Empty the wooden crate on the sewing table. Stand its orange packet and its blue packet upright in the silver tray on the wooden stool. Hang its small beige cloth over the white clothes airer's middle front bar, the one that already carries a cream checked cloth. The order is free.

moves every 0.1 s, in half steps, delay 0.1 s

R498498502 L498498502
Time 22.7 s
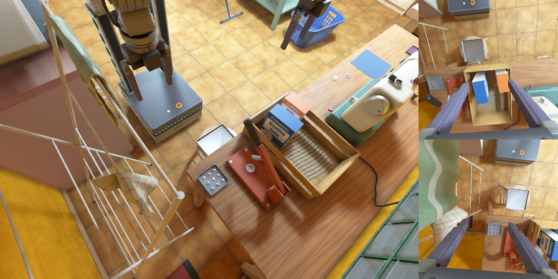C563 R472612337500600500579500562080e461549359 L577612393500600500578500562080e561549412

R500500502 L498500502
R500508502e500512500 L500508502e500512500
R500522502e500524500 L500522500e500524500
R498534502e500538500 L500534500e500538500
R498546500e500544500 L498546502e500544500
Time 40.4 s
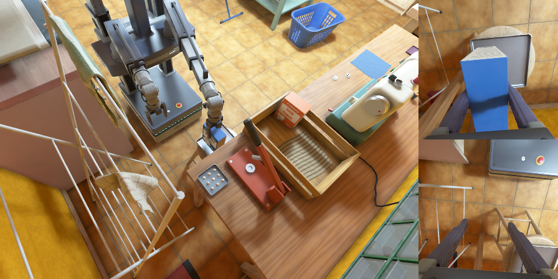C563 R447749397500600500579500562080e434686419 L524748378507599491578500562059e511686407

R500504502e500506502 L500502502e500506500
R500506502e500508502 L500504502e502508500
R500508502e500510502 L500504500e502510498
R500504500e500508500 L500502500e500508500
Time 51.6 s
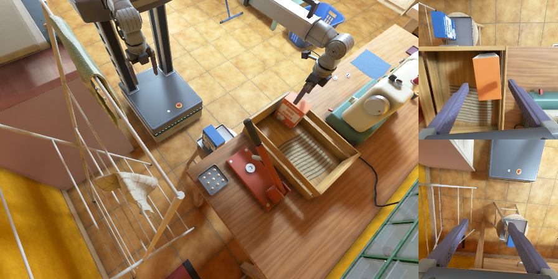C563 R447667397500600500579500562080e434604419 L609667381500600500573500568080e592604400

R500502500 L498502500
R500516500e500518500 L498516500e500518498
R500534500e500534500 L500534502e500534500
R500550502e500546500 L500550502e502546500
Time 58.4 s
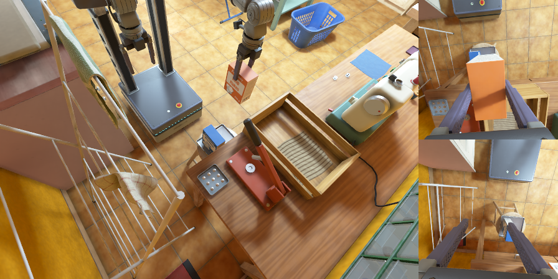C563 R447652397500600500579500562080e434589419 L543652393500600500578500562059e531589415

hold
R500500502
R500504502e500506500 L500504502e498506500
R500512502e500514500 L500510502e498514500
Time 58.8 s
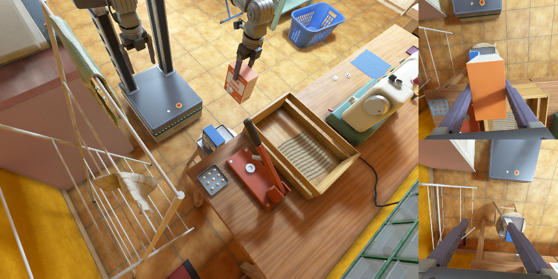C563 R447652397500600500579500562080e434589419 L543652393500600500578500562059e531589415

R500520502e500522500 L500518502e498522500
R500526500e500528500 L500526500e498528500
R498534500e500536500 L500532500e498536500
R498542500e500542500 L498540500e498542500
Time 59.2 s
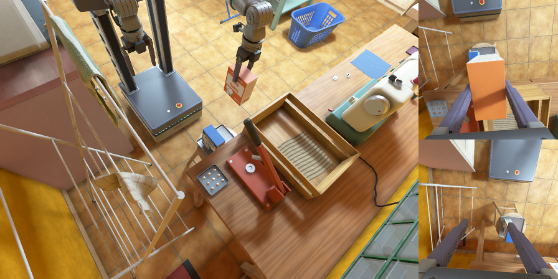C563 R447655397500600500579500562080e435593419 L543655394500600500578500562059e532593415

R500546502e500546500 L498544502e498546500
R500552502e500548500 L498550502e498548500
R500558502e500548500 L500556500e498548500
R500560500e500548500 L500558500e500548500
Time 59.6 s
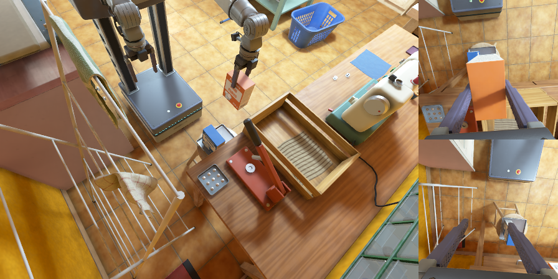C563 R447664397500600500579500562080e435602419 L543664394500600500578500562059e531602415

R500560500e500548500 L500558500e498548500
R500560500e500548500 L500558502e498548500
R498560502e500548500 L500558502e498548500
R498560502e500548500 L500558502e498548500
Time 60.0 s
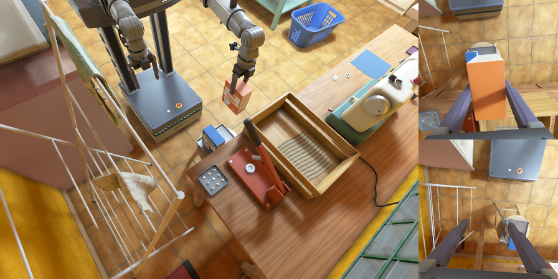C563 R447674397500600500579500562080e435612419 L543674393500600500578500562059e531612415

R498560502e500548500 L500558500e498548500
R500560500e500548500 L500558500e498548500
R500560500e500548500 L500558500e498548500
R500560500e500548500 L500558502e498548500
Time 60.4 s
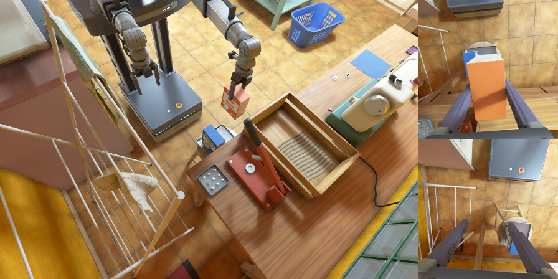C563 R447684397500600500579500562080e434622419 L543684393500600500578500562059e531622415

R500560502e500548500 L500558502e498548500
R500562502e500548500 L498560502e498548500
R500558500e500548500 L498556500e498548500
R500560500e500548500 L500558500e498548500
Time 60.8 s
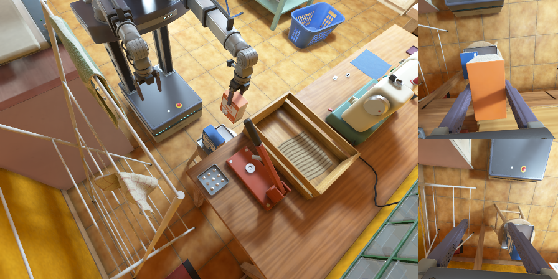C563 R447694397500600500579500562080e434632419 L543694394500600500578500562059e531632415

R500560500e500548500 L500558500e500548500
R500562502e500548500 L500560502e498548500
R498560502e500548500 L500560502e498548500
R498558500e500548500 L500556500e498548500
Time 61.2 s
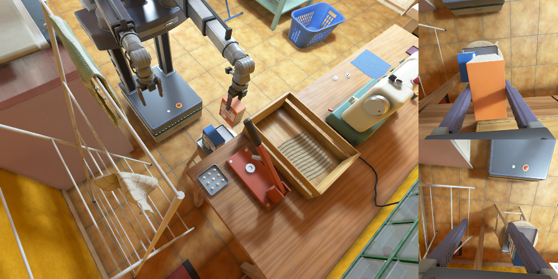C563 R447704397500600500579500562080e435642419 L543704394500600500578500562059e531642415

R500558500e500548500 L500558500e498548500
R500558500e500548500 L500556500e498548500
R500558502e500548500 L500556502e498548500
R500560502e500548500 L500558502e498548500
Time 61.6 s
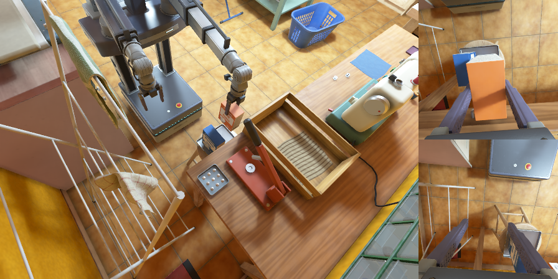C563 R447714397500600500579500562080e434652419 L543714393500600500578500562059e531652415

R500560500e500548500 L498558502e498548500
R500560500e500548500 L498558500e498548500
R500558500e500548500 L500556500e498548500
R500562502e500548500 L500560500e500548498
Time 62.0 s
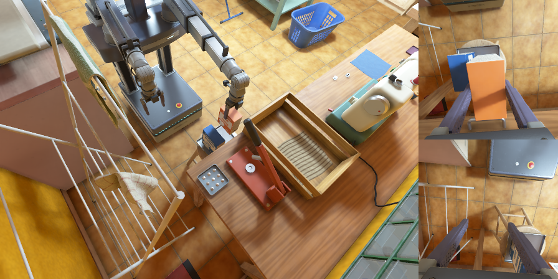C563 R447724397500600500579500562080e434662419 L543724394500600500578500562059e531662415

R500558502e500548500 L500558500e498548500
R498560500e500548500 L500558500e498548500
R498558500e500548500 L500556500e498548500
R500558500e500548500 L500556502e498548500
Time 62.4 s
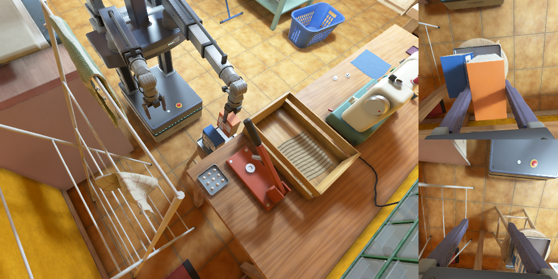C563 R447734397500600500579500562080e435672419 L543734393500600500578500562059e531672415

R500558502e500548500 L500556502e498548500
R500554500e500548500 L500554502e498548500
R500548500e500548500 L500546500e498548500
R500540500e500542500 L500538500e498542500
